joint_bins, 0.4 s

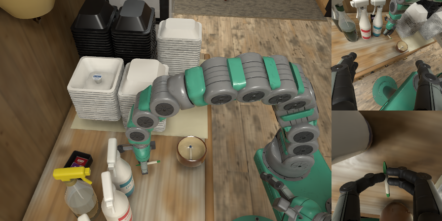R joints 11 10 -10 21 19 22 78, 614 -225 38, 0 0 -100, 4 -100 0, 2, tips 0 -11 129, 12 7 130, -12 8 130. L joints -2 -10 17 31 0 18 65, 381 73 338, 43 -58 -69, -64 -73 22, 126, tips 0 75 145, 12 -74 147, -12 -74 147. Camera 591 265 911, -8 -64 -76, -99 12 0

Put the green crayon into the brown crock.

127 127 130 129 127 128 121 0 128 128 128 128 128 128 128 128 128 128 128 128 128 128 128 128 255 128 128 128 128 128 128 128 128 128
